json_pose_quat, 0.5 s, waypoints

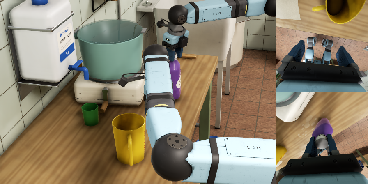R 648 -427 195, 12 -6 -99, -47 -88 0, 32. L 588 45 229, 0 0 -100, 0 -100 0, 94. Camera 259 1202 953, 28 -83 -48, -95 -29 -5
{"right": {"position": [0.648, -0.427, 0.195], "rotation": [0.017, 0.968, -0.240, 0.067], "gripper": 0.032}, "left": {"position": [0.588, 0.045, 0.229], "rotation": [0.000, -1.000, -0.001, 0.000], "gripper": 0.094}}

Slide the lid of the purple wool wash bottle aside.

{"right": {"position": [0.647, -0.443, 0.186], "rotation": [0.018, 0.968, -0.240, 0.068], "gripper": 0.022}}
